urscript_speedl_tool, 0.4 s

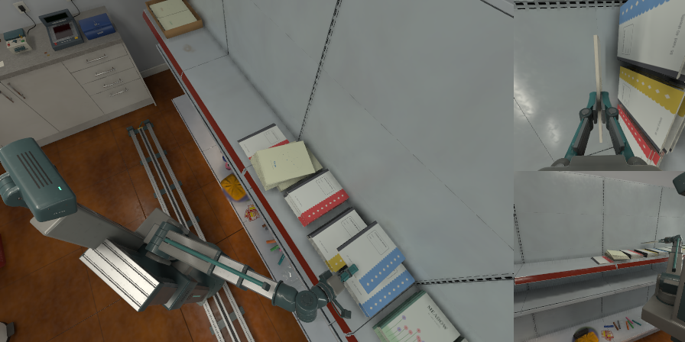R 355 922 81, 83 24 50, -23 97 -8, 4. Base. Camera 1115, 1 89 46, 100 -1 0

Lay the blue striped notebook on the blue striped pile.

speedl(in_tool([0.160, 0.109, 0.011, 0.26, -0.02, 0.09]), a=5)
rq_move(255)
set_base([0.000, 0.000, 0.000])
